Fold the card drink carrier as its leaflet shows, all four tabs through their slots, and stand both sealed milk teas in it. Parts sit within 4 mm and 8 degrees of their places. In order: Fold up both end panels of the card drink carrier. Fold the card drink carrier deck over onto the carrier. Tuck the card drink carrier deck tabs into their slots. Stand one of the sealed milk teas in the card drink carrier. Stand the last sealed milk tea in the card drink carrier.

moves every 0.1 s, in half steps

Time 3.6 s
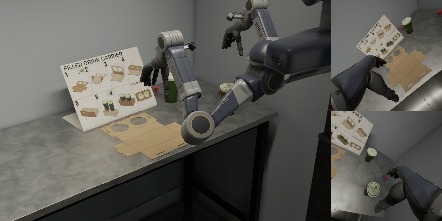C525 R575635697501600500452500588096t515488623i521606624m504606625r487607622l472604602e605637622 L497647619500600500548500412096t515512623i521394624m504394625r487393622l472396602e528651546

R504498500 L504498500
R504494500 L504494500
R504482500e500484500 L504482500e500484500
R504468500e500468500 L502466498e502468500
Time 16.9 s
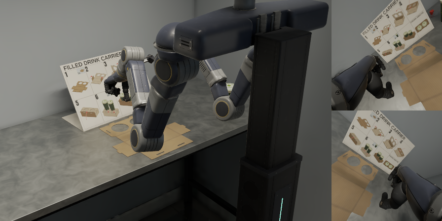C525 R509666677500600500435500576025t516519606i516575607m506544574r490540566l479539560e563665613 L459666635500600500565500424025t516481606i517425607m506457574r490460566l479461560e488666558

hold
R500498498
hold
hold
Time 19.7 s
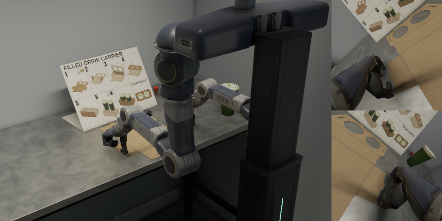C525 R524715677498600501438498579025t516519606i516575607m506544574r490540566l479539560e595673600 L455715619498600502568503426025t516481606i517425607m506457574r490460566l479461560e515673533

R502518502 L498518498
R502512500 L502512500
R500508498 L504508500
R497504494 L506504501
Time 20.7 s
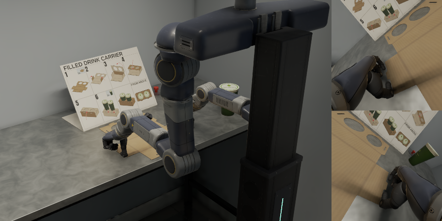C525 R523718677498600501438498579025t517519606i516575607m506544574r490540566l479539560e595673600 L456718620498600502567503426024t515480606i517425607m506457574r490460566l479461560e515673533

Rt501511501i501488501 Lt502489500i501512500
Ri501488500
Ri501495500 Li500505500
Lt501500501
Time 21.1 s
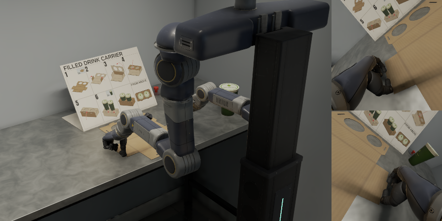C525 R523718677498600501439498579011t517528607i518564608m506543574r490540566l479539560e595673600 L456718620498600502567503426011t517472606i517435608m506457574r490460566l479461560e515673533

Rt500496499i501498498m500500499r500500499l500500499 Lt500504500i500502499m500499499r500500499l500500499
Rt500497498i501495497m500500497r500500497l501500497 Lt500503499i501504498m500500497r500500497l501500497
Rt500497499 Lt500501499i501506498m500500497
Rt500502500i500495499m500500497r500500497l501500497 Lt501498500m500500497r500500497l501500497
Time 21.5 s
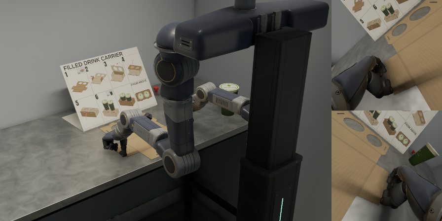C525 R523718677498600501439498579013t517526605i518563607m506544572r490540564l479539557e595673600 L455718620498600502568503426012t516474605i518437607m506457571r490460564l479461557e515673533

R502500496502500500500m500500497r500500497l501500497 Lt501497500m500500497r500500497l501500497
Rm500500497 Lm500500497r500500497
Rt501502499i501495498m500500497r500500497l500500498 Lm500500497r500500497l500500498
Ri501494498m500500497l500500498 Lm500500497r500500497l500500498
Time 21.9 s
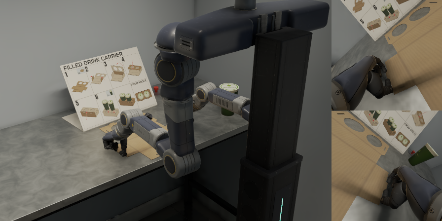C525 R523718677498600502439497579011t516527606i518563608m506544568r490540560l479539554e595673600 L456718620498600502567503426011t517472606i518436608m506457568r491460560l479461554e515673533

R500500500m500500497r500501497l500500498
R500498500500500498500 L502500500498500500500m500500497r500499498l500499498
R500494498505500491500m500500497r500501498l500501499 L504496500493500507500
R498488496512500485500t501501499i501495498m500501498r499501499 L506490501487500513500m500499498l500499499
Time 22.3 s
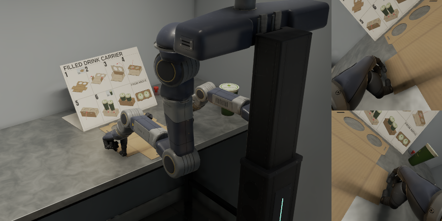C525 R524718677501600503438498579011t517527606i518563608m506544565r490541558l479540552e595673600 L456718620496600499567502426011t517472606i518436608m506457564r491460557l479460552e515673533

R495482494514500482500i501496498r499502499l500501500 L506482503486500516500t501500500i501504499m500499500r499498500l500499500
R493478493512500485500m500501500l500501500 L508478503488500515500t501499499i501505498l500499500
R491474491505500493500t501502499i501495498 L511476505r499498500
R489474491498500504500l500501499 L513474509504500498500t501498499m500499500r500499499
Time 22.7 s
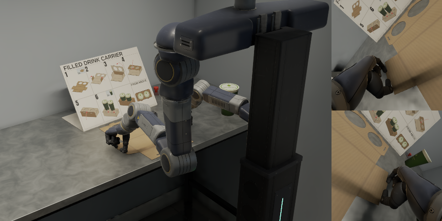C525 R523714677511599511439498579012t517527606i518563608m506545564r490543557l478541552e594673601 L456714620486599491567502426012t517473606i518437608m506456564r490458557l478459552e513673534

R487476489491500513500m500500499 L513476509511500489500m500499499l500499499
R487476489488500517500 L513478509514502484500
R487480489490498515500r500500499 L513482509513502487500r500499499
R489486489493498511500 L513486509509500489500
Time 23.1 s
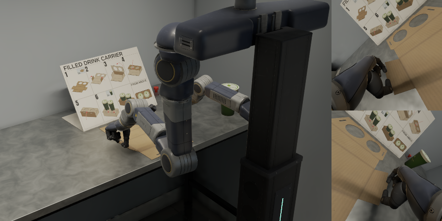C525 R521709675501600505439497579012t516527607i518563608m506545563r490543556l478542551e594673601 L458709622495600500567503426012t516472607i518436608m506455563r490457556l478458551e513673534

R491492491495500507500 L511492507
R493496493 L509498505502500496500
L506500503
R498502496498498500500
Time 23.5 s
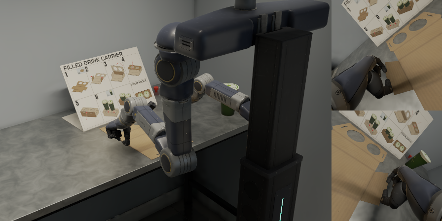C525 R520707674499600503439497579012t517527607i518563608m506545563r490543556l478542551e593673601 L459707623498600502568503426012t516473607i518436608m506455563r490457556l478458551e513673535

R498502496
hold
R497502494 L506502501
R503502488500502500500 L510502495502502500500
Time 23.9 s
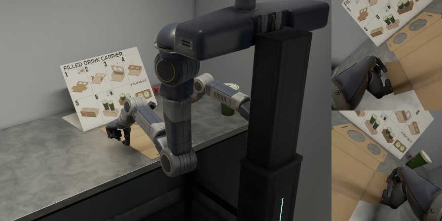C525 R520707674499600502439498579012t517527607i518563608m506545563r490543556l478542551e593673601 L459707623498600502568503426012t516472607i518436608m506455563r490457556l478458551e513673535

R510502479 L515502488
R519502468500502500500 L520502480500504498500
R524502463 L526502475
R521502468498502500500 L524502479500504500500
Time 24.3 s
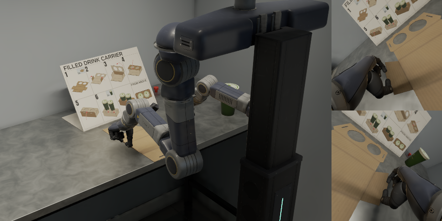C525 R524707668499600502440497580012t517528606i518564608m506545563r490543556l478542551e600673599 L462707619498600502566503425012t516472607i518436608m506455563r490457556l478458551e517672531

R514502476498502500500 L517502486
R507502485 L509504493
R503502492500500500500 L506504495
hold
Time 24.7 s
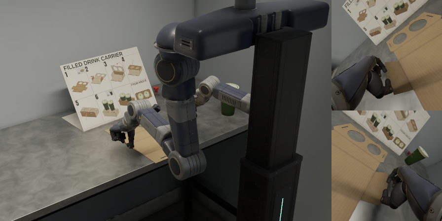C525 R526707666498600502441497581012t517528606i518564608m506545563r490543556l478542551e604672598 L463707617498600502565503424012t516472607i518436608m506455563r490457556l478458551e519672530

hold
hold
R491492489 L513492507
R480484484t501500499m500500501 L520484516500502498500
R474480479498500502500r500500501l501500501 L526482519t501498498i501505499
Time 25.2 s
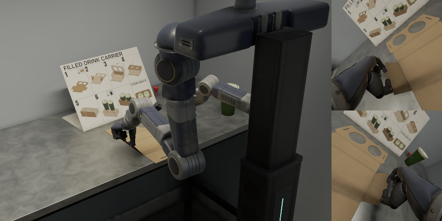C525 R524705665498600502441497581012t517527606i518563608m506545563r490543556l478542551e603672598 L465705619498600502565503424012t517472607i518436608m506455563r490457556l478458551e518672530

R471482477496500504500t500500499i501495498 L528484521502500496500
R469486477496500504500t500501499m500500501r500500501 L531486523504500496500m500501501r500501500l500501501
R469490475497500506500 L533490523505500493500r500501501
R471496475493500509500t500502499 L535496523507500491500
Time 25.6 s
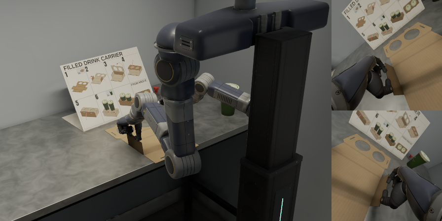C525 R518702660495600500441497581012t517527606i518562608m506545564r490543557l479542552e601673599 L471702624502600505565502424011t517472606i518437608m506455564r490458556l478459551e516673531

R473502475491500511500 L533502523511502489500t500500499i500503499m500500501l501500501
R471508477490500515500 L530508521513502487500t500501499m500500502r500500502l501500502
R473514477490500517500i501495498m500500501r500500501l500499501 L528514519512500485500i500502499m500500503r500501502l501501502
R478518480490500515500t500501500i501496499 L528518517510500485500t500498500i500503499r500501502
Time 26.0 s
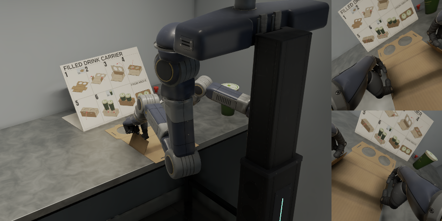C525 R511704655485598492442498581011t517527606i518561608m506545565r490542558l478541552e601673600 L478704629511598513565503424011t517473605i518438608m506456566r490458559l479459553e516673531

R480522482490498515500t500501500m500499502r500499501l500499501 L524522516511500487500
R482524486490500515500t500501500i500498500r500499501l501500501 L519526512511500487500m500500501r500500501l500500501
R485526488491500513500t500502500i499505501m500499508r500498507l501498506 L515526510511500487500i500502500
R489526489493500511500i499506501 L513526507509500491500t500499500i500503499
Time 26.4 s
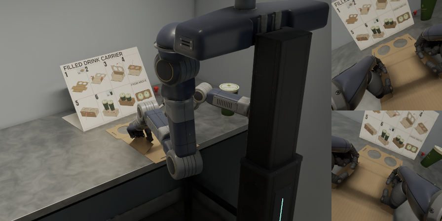C525 R506709651475595484442498581007t517529606i519559607m506543568r490541561l479540555e602672599 L483709633521595521565502424008t517471605i518440607m506456567r490459560l478460554e517672530

R493526491495500509500t500502500l500499504 L511526505507500493500t500499501i499496500m500500504r500501503l500501503
R495522492t500501501m500500502r500500502 L508522503i499494501
R498516496498500504500m500500501l500500501 L506516501504500498500i499495501
R498512498 L504512500504500498500i500499500m500500502r500500502l500500502
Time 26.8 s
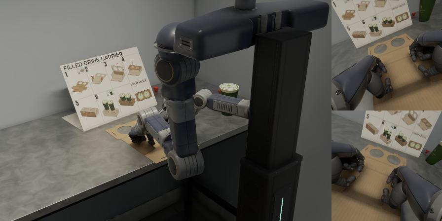C525 R505714650470594481442498581008t517531606i518564608m506543574r490540566l479539559e603672599 L485714634525594524565503424009t517469606i517435608m506456571r490460563l478461557e518672529

R500508498498500502500 L500508500502500498500m500500502r500500502
Lm500500502r500500502l501500502
L502502498i500501500m500500502r500500502
Rt500499500 L502502498
hold
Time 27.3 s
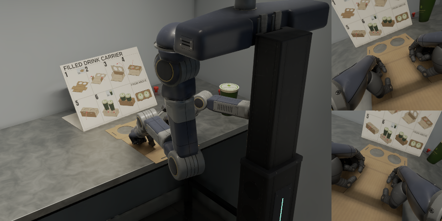C525 R505715649470593480442498581008t518531606i518564608m506543574r490540566l479539559e604672599 L485715634526593525565502424008t518469606i518436608m506456574r490460566l479461560e519672529

Lt500501501
hold
Rt500499501
Rt500498501
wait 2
R502494500502500498500 L500496498498500502500
R504488500 L500488498
R502484500502500498500 L500484498498500502500t499501501
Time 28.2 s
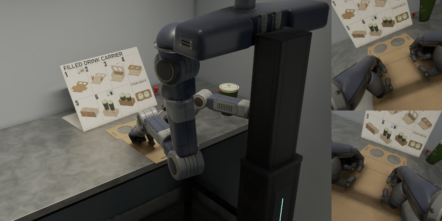C525 R505714650471594481442498581009t518530607i518564608m506543574r490540566l479539559e603672599 L485714634525594524565502424009t518470607i518436608m506456574r490460566l479461560e518672529

R504484502504500498500 L498482496498500504500
R509476505505500493500 L493476493495500507500
R515468509507500489500 L489468489493500509500
R520464514511500487500t500501500 L482464484489500513500t500500499
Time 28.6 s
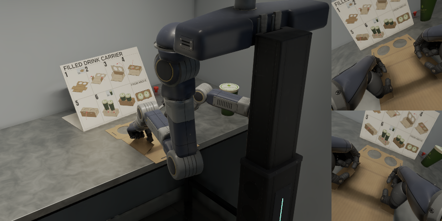C525 R507708652476596486442498581009t518529607i518564608m506543574r490540566l479539559e603672599 L482708632520596520565502424009t517470607i518436608m506456574r490460566l479461560e518672530

R524466518512500483500 L476466480486500518500t500499499
R528472519512500481500 L474472479486500518500
R530478521512500483500 L473480477488500515500
R530490521511498487500 L471490477489504513500
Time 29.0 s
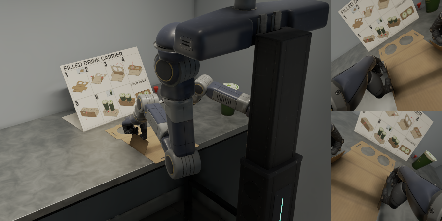C525 R514703657489599495441498581008t518530607i518564608m506543574r490540566l479539559e601673600 L476703627508599510564503423008t517470606i518436608m506456574r490460566l479461560e516673531

R528498521507494493500 L472496479493506509500
R524496516 L478496482
R517490510500498498500 L486490485
R511486505 L493486491500502500500
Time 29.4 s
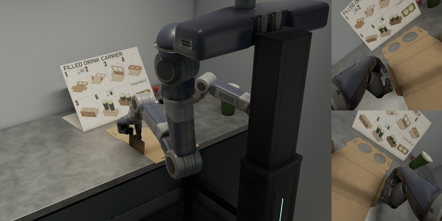C525 R518702660492600496439498579008t518530607i518564608m506543574r490540566l479539559e601673599 L471702624505600507562502422008t517470606i518436608m506456574r490460566l479461560e517672531

R504484502 L495484494
R502488500 L498488498
L502494500
hold
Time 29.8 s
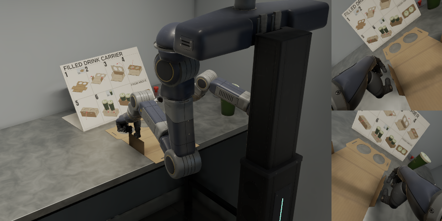C525 R519700661492600496439498579008t518530607i518564608m506543574r490540566l479539559e600673599 L471700624505600507562502421008t517470606i518436608m506456574r490460566l479461560e516673532

R500498498 L502498498
hold
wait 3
R507486489500500502500 L510488495502500500500
R510476483 L515476490
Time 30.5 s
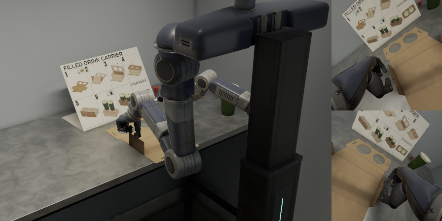C525 R519699660491600496439498579008t518530607i518564608m506543574r490540566l479539560e601673599 L471699623506600508562503421008t517470606i518436608m506456574r490460566l479461560e517673531

R510478483498500502500 L515476488502500498500
R507484487 L511484491
R503490494 L508492495
R502496496 L504496498
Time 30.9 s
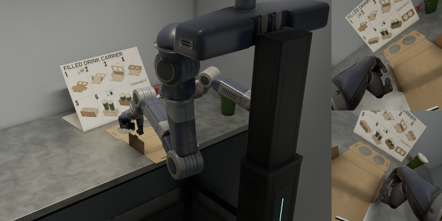C525 R520695657490599495439498579008t518530607i518564608m506543574r490540566l479539560e602672598 L474695622507599509562503421008t517470606i518436608m506456574r490460566l479461560e518672530

hold
hold
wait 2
Lt501500500
Lt512494502i500495503m500501504r500500501
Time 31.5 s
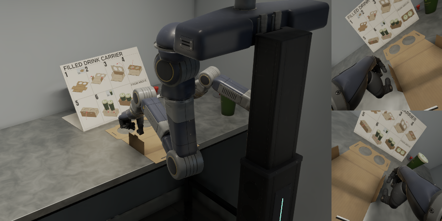C525 R520695657490599495439498579008t518530607i518564608m506543574r490540566l479539560e602672598 L474695622507599508562503421008t518469606i518436608m506456574r490460566l479461560e518672530

Lt535478500i498465510m498491530r499500517l500501504
Lt545461489i501440502m497449551r496474548l496493529
Lt534449475i505434486m498404531r493422546l487459544
Lt507448467i508457480m500406498r493403514l479423523
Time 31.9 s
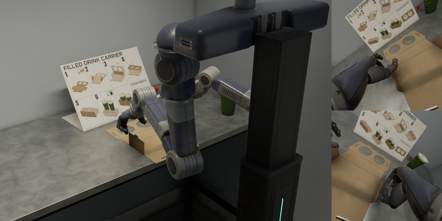C525 R520695657490599495439498579008t518530607i518564608m506543574r490540566l479539560e602672598 L474695622507599508562502421033t568424592i520368607m503383626r485409622l468439602e518672530

Lt491463474i508481486m502446479r496425483l484430499
Lt489481487i505494494m501483487r499468480l495458482
Lt494494497m500492492r500491491l500487489
R496498502t499496500i499504500 L508500497t497498499r500497496l501495495
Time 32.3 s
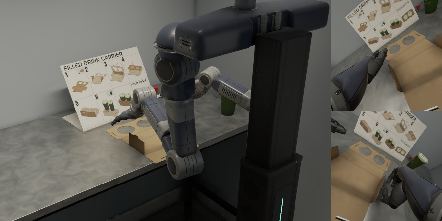C525 R520695657490599495439498579009t518530607i518564608m506543574r490540566l479539560e602672598 L474695622507599508562503421029t558397574i526357597m504349604r482357599l459380588e518672530

R466500526504500498500t499490499i499511500 L541508492503500506500t498499501l501497496
R433502551505500493500 L577518484505500510500
R418502563505500491500t499493500 L592524480507500511500l500499499
R418504563507502493500e395488533 L592524480507500513500e556472434
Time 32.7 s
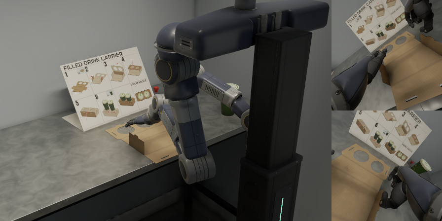C525 R506696668495600498439499579024t516520606i517575608m506543574r490540566l479539560e586673604 L490699619499599512561510422029t556396574i526357597m504347602r482356598l460377585e526669520

R420512563508502495500 L591528483507500513500
R422520558506500495500 L587534485505500512500
R424532558506500499500 L572552499505500508500
R425542556506500501500 L554572513l500500499
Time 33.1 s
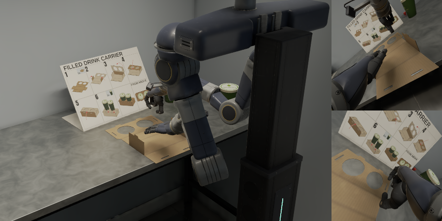C525 R488702681498600502439497579025t516519607i517575608m506543574r490540566l479539560e567668611 L507709618492598516561518422029t556396574i526357597m504347602r482356598l460377585e534664510

R427548556 L538582522
R431548551504500504500 L527580523l500500499
R448540540 L513560513
R464528526 L506536501
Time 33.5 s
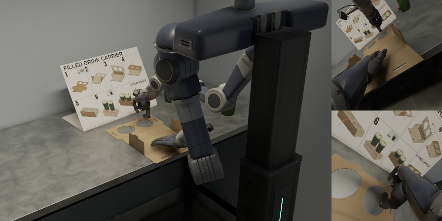C525 R475711692497600503439496579025t516519607i517575608m506543574r490540566l479539560e555660620 L511724622492598516561518422030t556396574i526357597m504346601r482355598l460377585e532666514

R479514514 L504520498m500500499l500500501
R493506507502500502500 L502518496m501501501
R498502502 Li501500500m501503504
Lm501503504
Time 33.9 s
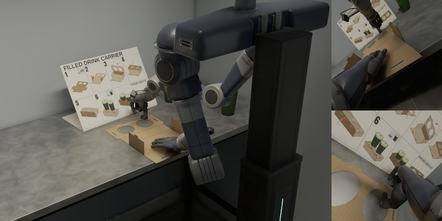C525 R473713693497600504439495579025t516519607i517575608m506543574r490540566l479539560e552657623 L511726622491598518560520423032t556396574i527355595m504343598r482353595l460377585e532666515

Lm501504505
R500500500 Lm501505506
R500502500 Li500502502m501506507r500503504
R500514502
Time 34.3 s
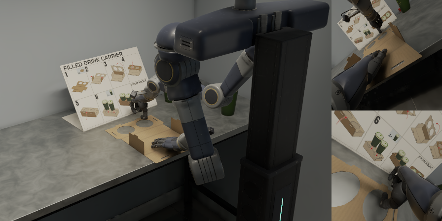C525 R472713693496600504439494579025t516519607i517575608m506543574r490540566l479539560e552657623 L511726622490598519560521423031t556396574i527356596m504344598r482353595l460377586e532666514

R500524504 Li500502502m501507508r500504505
R500526502 L502510498m501507508
R500520500 Li500502502m501508509r500504505
hold
